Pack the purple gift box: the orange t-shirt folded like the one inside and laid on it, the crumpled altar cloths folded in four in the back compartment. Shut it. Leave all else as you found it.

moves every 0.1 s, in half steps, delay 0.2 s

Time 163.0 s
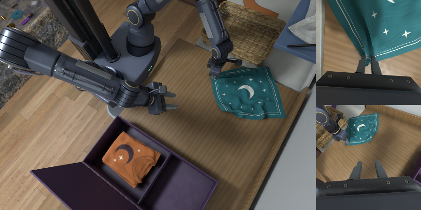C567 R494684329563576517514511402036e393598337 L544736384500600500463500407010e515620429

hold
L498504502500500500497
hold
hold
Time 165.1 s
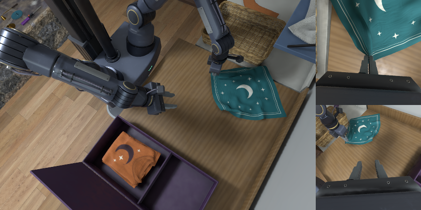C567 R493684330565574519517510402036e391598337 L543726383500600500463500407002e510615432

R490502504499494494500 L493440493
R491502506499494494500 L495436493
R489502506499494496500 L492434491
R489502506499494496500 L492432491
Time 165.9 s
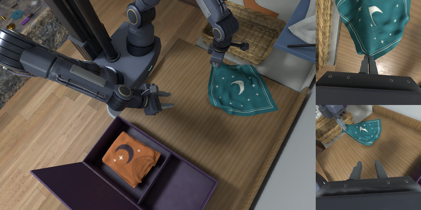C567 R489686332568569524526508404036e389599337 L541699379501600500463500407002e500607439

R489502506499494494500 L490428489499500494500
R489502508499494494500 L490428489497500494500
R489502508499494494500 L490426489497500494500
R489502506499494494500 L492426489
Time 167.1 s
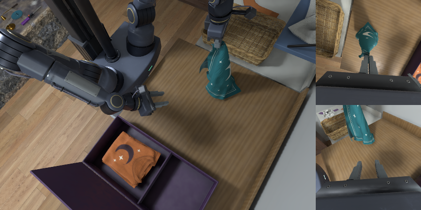C567 R483688335572561532539503408036e387599337 L535655372510599496462501407002e490601442

R493502505501496496500 L490446489499500496500
R493500505501496496500 L492450489499500496500
R493502505499496496500 L492452491497500496500
R493502505499496496500 L493456493497500496500
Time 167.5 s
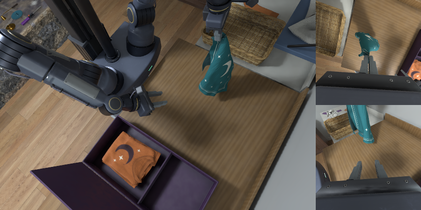C567 R482689336573559535542502409036e387599337 L534643369513599495462501407002e489601439

R493502505499496496500 L493460495
R493500505500496498500 L493464495500500498500
L495478497
hold
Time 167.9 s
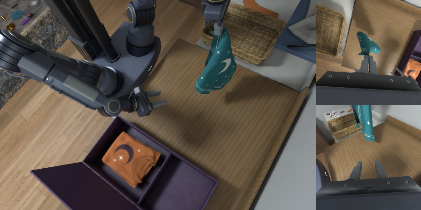C567 R480689336573557537545500411036e387599336 L533634368515599494462500407002e489601437

hold
hold
hold
hold
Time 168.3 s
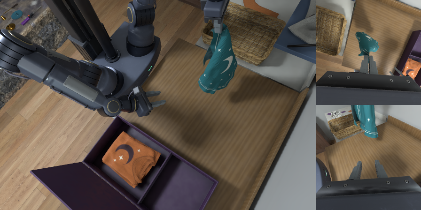C567 R480689337573557537545500411036e387599336 L532632367516599494462500407002e489601436

R500500502
hold
hold
R498498502
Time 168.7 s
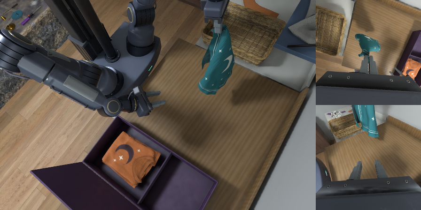C567 R480689337573557537545500411036e387599336 L532632367516599494462500407002e489601436

hold
hold
hold
hold
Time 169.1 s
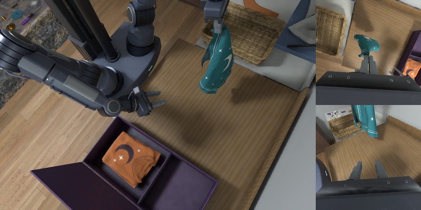C567 R480689337573557537545500411036e387599336 L532632367516599494462500407002e489601436

hold
hold
hold
hold
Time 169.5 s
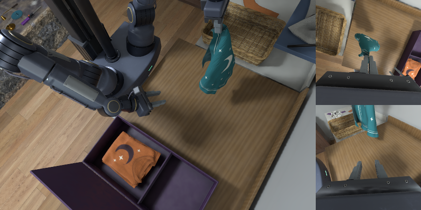C567 R480689337573557537545500411036e387599336 L532632367516599494462500407002e489601436

hold
hold
hold
hold
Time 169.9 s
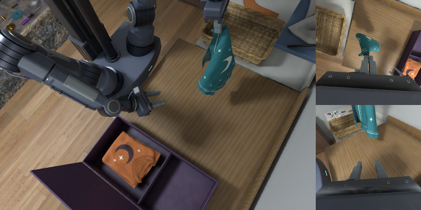C567 R480689337573557537545500411036e387599336 L532632367516599494462500407002e489601436

hold
hold
hold
hold
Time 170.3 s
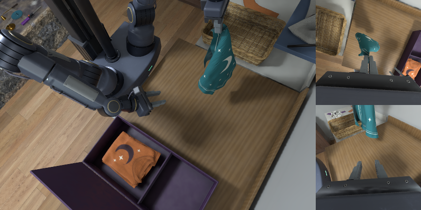C567 R480689337573557537545500411036e387599336 L532632367516599494462500407002e489601436

hold
hold
hold
hold
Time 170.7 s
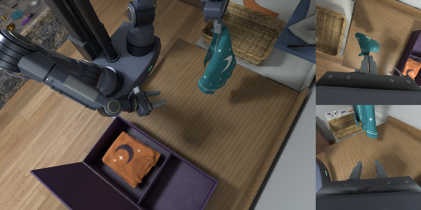C567 R480689337573557537545500411036e387599336 L532632367516599494462500407002e489601436

hold
hold
hold
hold
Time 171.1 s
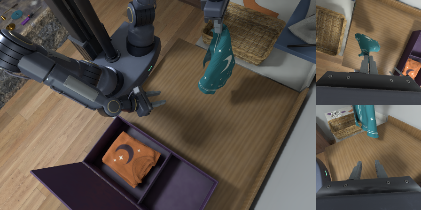C567 R480689337573557537545500411036e387599336 L532632367516599494462500407002e489601436

hold
hold
hold
hold
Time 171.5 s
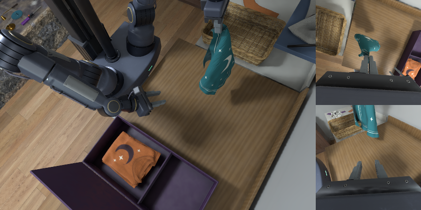C567 R480689337573557537545500411036e387599336 L532632367516599494462500407002e489601436

R514500514503496493497
R533502527506492489500
R549504537510490484500
R553504542513488482500
R558504547515486479497
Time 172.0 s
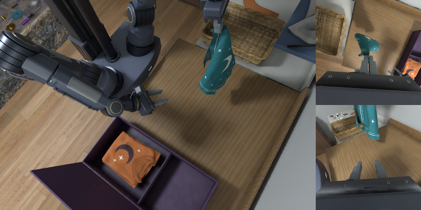C567 R485690340574553542549501413036e395600333 L532632367516599494462500407002e489601436

R563504549515486477500
R565504552515486477500
R565506552515486477500
R561506549515486479500
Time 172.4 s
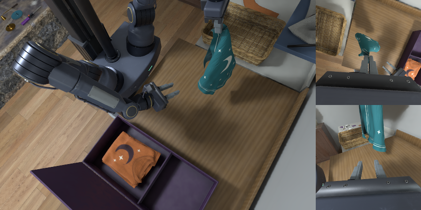C567 R498691350576536554557502418033e414605324 L532632367516599494462500407002e489601436

R556504546513486480497
R549502541511488482500
R538502532510492486500
R519502519
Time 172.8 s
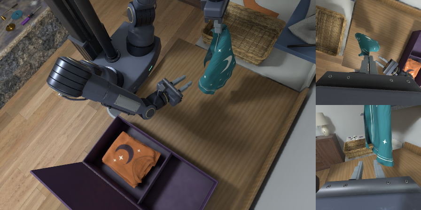C567 R511692359574519565566500425030e430614319 L532633367516599494462500407002e489601436

R505500507502498498500
hold
R498498500
hold
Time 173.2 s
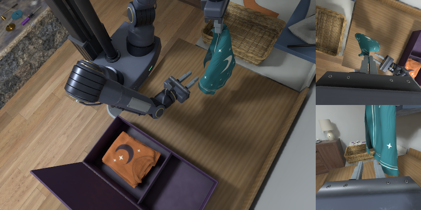C567 R515693363573514567568500427030e434617318 L532632367516599494462500407002e489601436

hold
R505496505
R512492512
R517490519
R518490523
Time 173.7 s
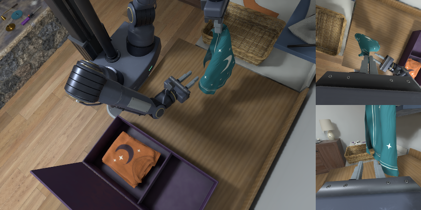C567 R516692363573513567568500427030e435616318 L532632367516599494462500407002e489601436

R522492525
R524494524
R525496526
R525498526
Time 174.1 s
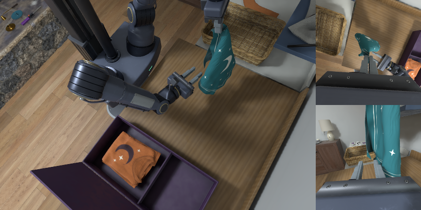C567 R521691368573514567568500427030e437617320 L532632367516599494462500407002e489601436

R524500524
R524500520
R519502519
R515500516
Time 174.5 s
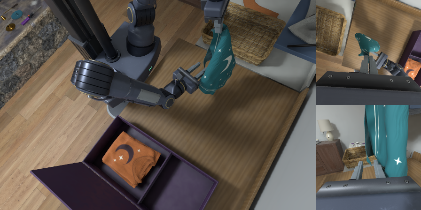C567 R526691373573514567568500427030e441618322 L532632367516599494462500407002e489601436

R508500511
hold
hold
hold
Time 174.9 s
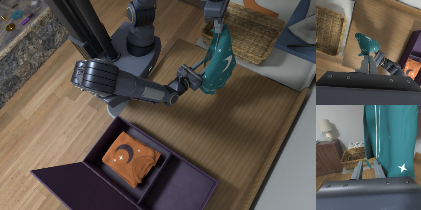C567 R529691375573514567568500427030e443619323 L532633367516599494462500407002e489601436

hold
hold
hold
R498498500500500500470
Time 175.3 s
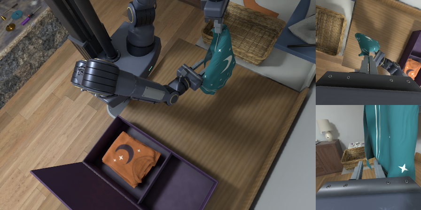C567 R529691375573514567568500427030e443619323 L532632367516599494462500407002e489601436

hold
hold
hold
hold
hold
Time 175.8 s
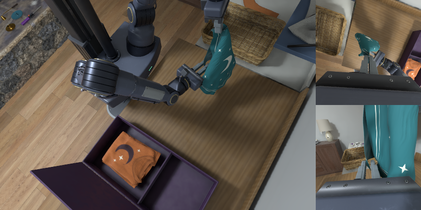C567 R529691375573514567568500427002e443619323 L532632367516599494462500407002e489601436

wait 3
R491500491496500503500 L498502502500506500500
R481500483493498505500 L501504504500514500500
R476498478491498509500 L501506504500520500500
R476496476489498510500 L501508504500522502500
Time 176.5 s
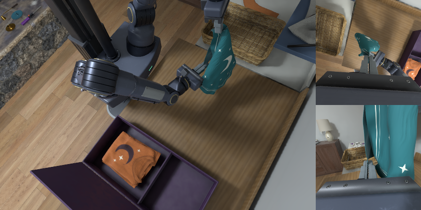C567 R528691374572516567568499427002e441617323 L533633367515599494459500409002e489601437

R475496474489498510500 L503510506502522502500
R475496470488496512500 L503510506502524502500
R474496468488496512500e470476513 L503510504502526502500
R472494464486496512500 L503512506500530502500
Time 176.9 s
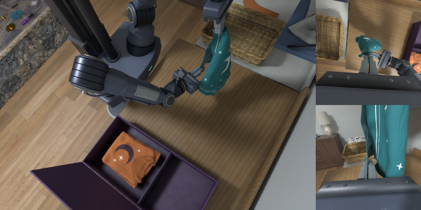C567 R523691369570525567569499428002e434613324 L533635368513599492446501416002e490601438

R472494464486496514500 L503514506500532502500
R474492462486498514500 L503514506500532502500
R474490462486496514500 L503514504502532502500
R473490460484496515500 L505516503502534502500
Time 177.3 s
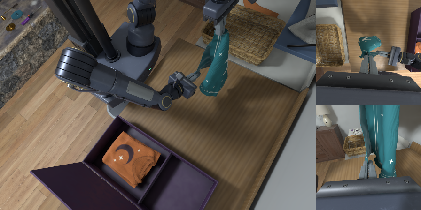C567 R518690361565539565571500430002e427608327 L534638369510599491429500430002e491602440

R475490457483496517500 L505518503502534502500
R474488454481496517500 L505518505502536502500
R476484451479494518500 L505518503502538502500
R478482449479494520500 L505520503502538502500
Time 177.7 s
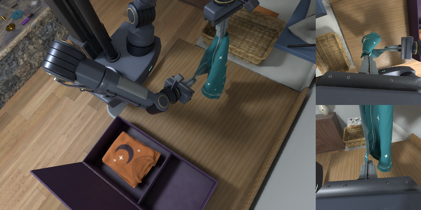C567 R513688352558553562573500431002e421604331 L536642370506599491414500450002e493603440

R479476447477494520500 L507522503504538501500
R481472446477494520500 L506522501504538499500
R483468448477494520500 L504520501504536499500
R486466450475494520500 L504520501502538500500
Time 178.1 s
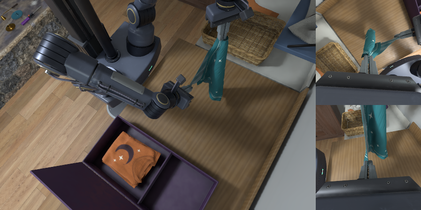C567 R508684341547570554576499435002e418602334 L537646370502600492403500475002e496604440

R489468459477494520500e514496522 L504520501502536502500
R492468465477494518500 L502518500502536502500
R496470472479496518500 L502516500504534499500
R496470476478496516500 L502516500504532497500
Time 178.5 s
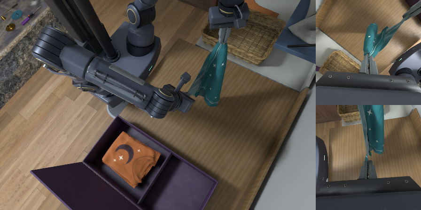C567 R506677331534584543578500438002e419601338 L538651370500600494400500502002e498605439

R497470480480496515500 L502514500504530497500
R497468480480496513500 L500514500502530500500e516510499
R497470482482498513500 L500514500502528500500
R498472486482498513500 L500512502502526500500
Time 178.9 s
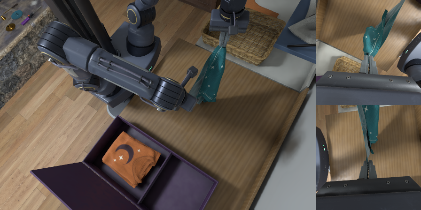C567 R505670325522593530580500440002e422601341 L539654369499600496403500525002e500607439

R498472488484498513500 L500510500502524498500
R498474490484496511500 L500510500502522498500
R501476492485496510500 L498508500502522498500
R501476494487498510500 L498506500502520500500
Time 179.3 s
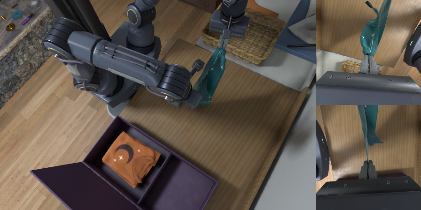C567 R505665322513597518581500441002e426601344 L540657369499600498410500543002e502608439

R501478496487498508500 L498506500502518500500
R502480498489498506500 L498506500502516500500
hold
R498496500498500502500 L498500500
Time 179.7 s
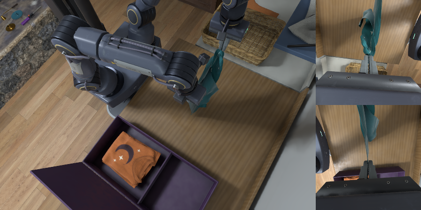C567 R506660321506599508582500442002e430602346 L540659369499600499417500555002e503608438

hold
hold
hold
hold
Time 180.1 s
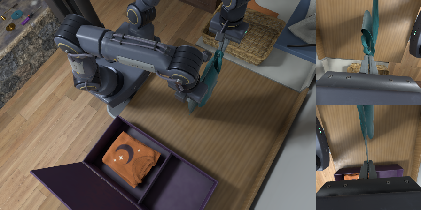C567 R506659321505600507582500442002e430602346 L540659369499600499418500557002e503608438

hold
hold
hold
L498498500500502500500
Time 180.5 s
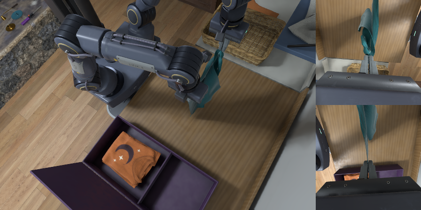C567 R506659321505600507582500442002e430602346 L540659369499600499418500557002e503608438

hold
hold
hold
hold
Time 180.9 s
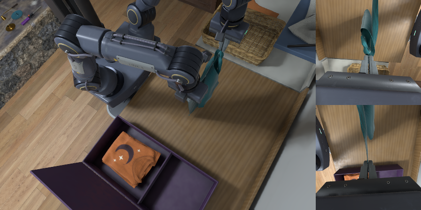C567 R506659321505600507582500442002e430602346 L540659369499600499418500558002e503608438

hold
hold
hold
hold
